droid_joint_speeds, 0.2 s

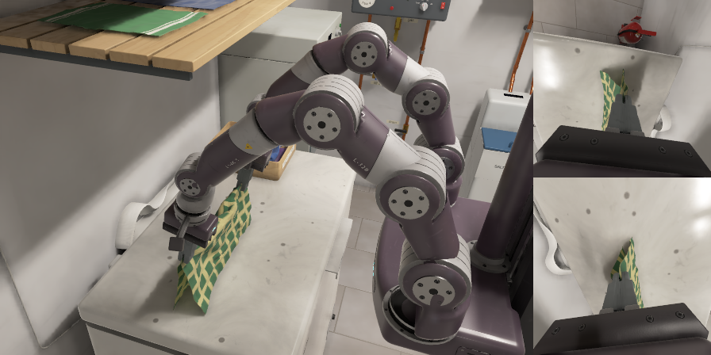R joints -6 22 24 89 3 33 -86, 522 -134 160, 21 5 -98, -98 2 -21, 3. L joints -1 24 18 91 7 34 -97, 529 169 171, 22 -7 -97, 98 -3 22, 3. Torso joints 737. Base. Camera 162 770 812, 26 -80 -54, -95 -32 2

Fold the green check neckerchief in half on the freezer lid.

[-0.01, -0.25, -0.01, 0.16, 0.01, -0.03, 0.00, 1.00, 0.01, -0.20, -0.04, 0.10, 0.03, 0.06, -0.03, 0.98, 0.000, 0.000, 0.000, 0.00]
